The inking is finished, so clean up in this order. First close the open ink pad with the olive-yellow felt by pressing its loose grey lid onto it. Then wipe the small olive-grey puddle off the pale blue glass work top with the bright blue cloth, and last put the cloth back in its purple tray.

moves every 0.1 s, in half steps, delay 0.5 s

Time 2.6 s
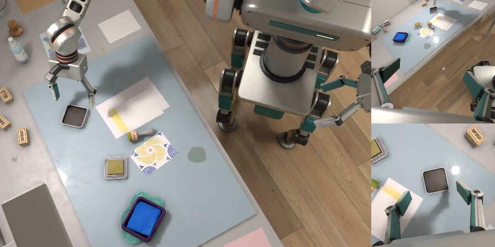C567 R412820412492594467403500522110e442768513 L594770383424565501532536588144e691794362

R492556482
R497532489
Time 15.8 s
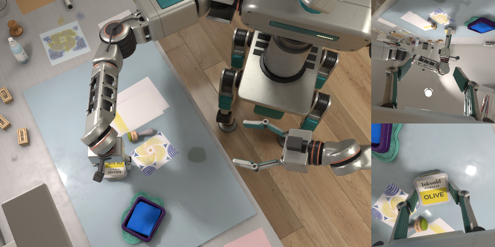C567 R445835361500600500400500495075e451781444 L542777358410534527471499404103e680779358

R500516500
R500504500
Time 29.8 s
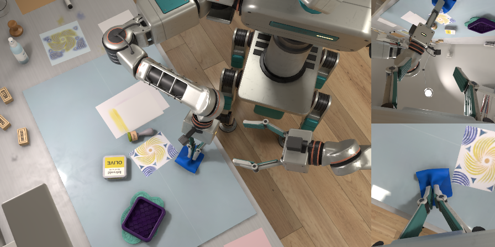C567 R510837372488596475411500545004e453784441 L542777358410534527471500404103e680779358

R487454446
R485414459
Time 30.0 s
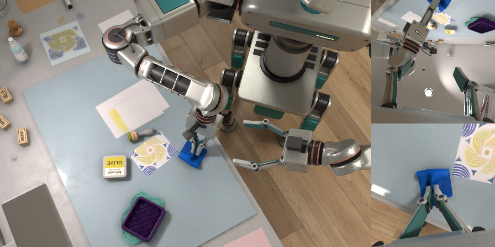C567 R514837376487596475411500545004e454784440 L542777358410534527471500404103e679779358

R483382469
R478376471
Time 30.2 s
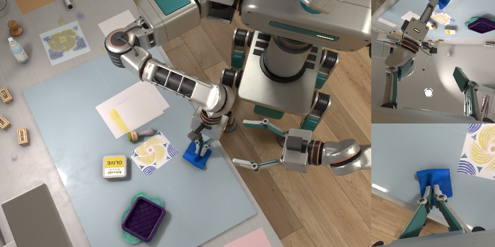C567 R517837372487596476411500545004e456784436 L542777358410534527471500404103e679779358

R457394459497500501500
R434416443496500502500
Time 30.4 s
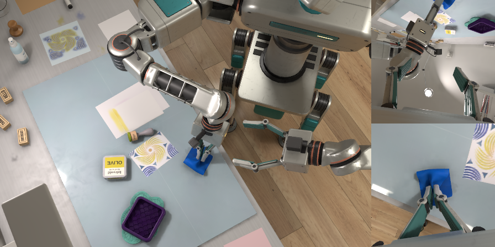C567 R516836368487596476411499545004e457783435 L542777358410534527471500404103e679779358

R413446431494500503500
R399470423494500503500
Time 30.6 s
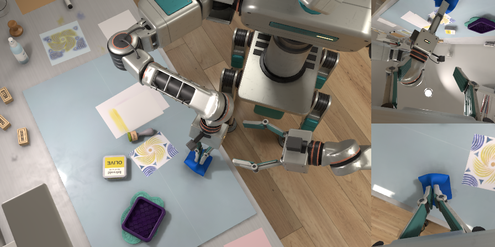C567 R514827365488596475411500545004e458780434 L542777358410534527471500404103e680779358

R393486421491500504500
R393490421491500504500
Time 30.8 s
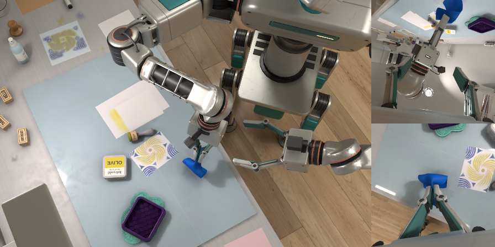C567 R511814361488596475411500545004e459770433 L542777358410534527471500404103e680779358

R402490429490502506500
R420492439
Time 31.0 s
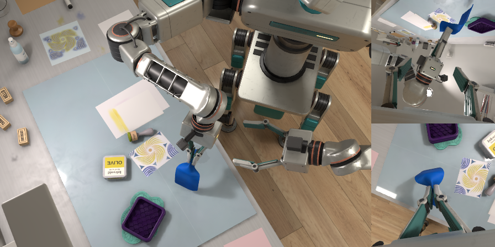C567 R506810357487596474411500545004e459768433 L542777358410534527471500404103e680779358

R449496461
R474498480496500502500
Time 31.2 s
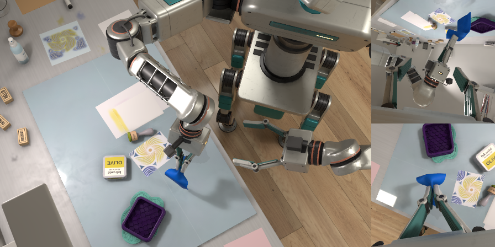C567 R497807350487595473411500545004e459766434 L542777358410534527471500404103e680779358

hold
hold
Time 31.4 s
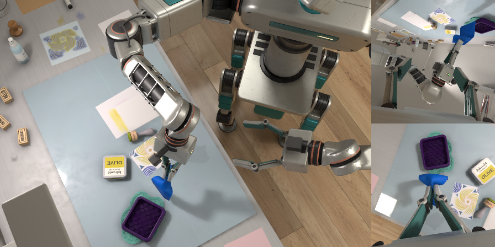C567 R488806343486595471411500545004e459766434 L542777358410534527471500404103e680779358

hold
hold
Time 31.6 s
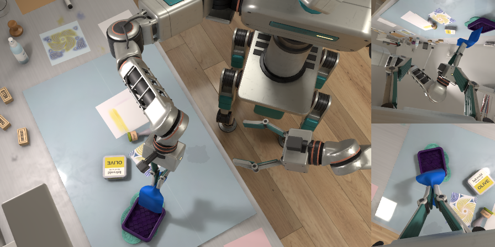C567 R480805337484594469411500545004e460766433 L542777358410534527471500404103e680779358

hold
hold
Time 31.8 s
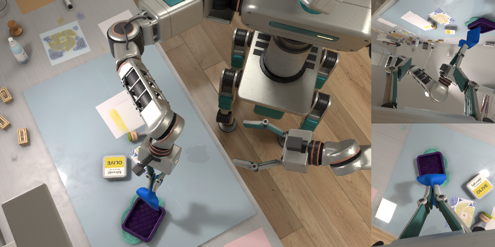C567 R479805337484593468411500545004e460766433 L542777358410534527471500404103e680779358

hold
hold
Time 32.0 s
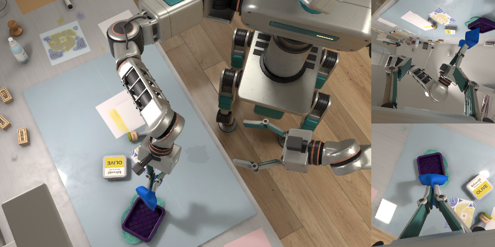C567 R479805337484593468411500545004e459766433 L542777358410534527471500404103e679779358

hold
hold
